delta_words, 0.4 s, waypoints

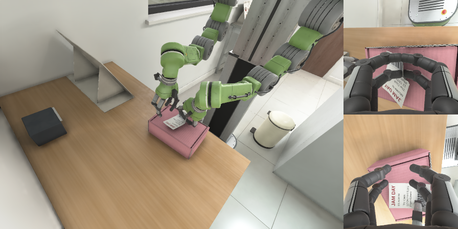R 25 502 521, -3 100 2, 78 1 63, 35, tips 18 -25 147, 18 25 146, -18 25 148, -18 -36 150. L 128 515 496, -10 88 46, 71 39 -58, 0, tips 18 5 129, 18 -4 129, -18 -3 130, -18 9 132. Base. Camera 619, 8 72 69, 99 -11 0

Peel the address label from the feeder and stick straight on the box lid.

R left 28 up 24 near 17 tipnear 1 cw 25 tipright 2 close 15t500510498i500489498m500486495r500522494 L left 7 down 3 away 5 tipnear 2 ccw 5 tipleft 2t500483486i500527477m500525475r500471474 B500500500
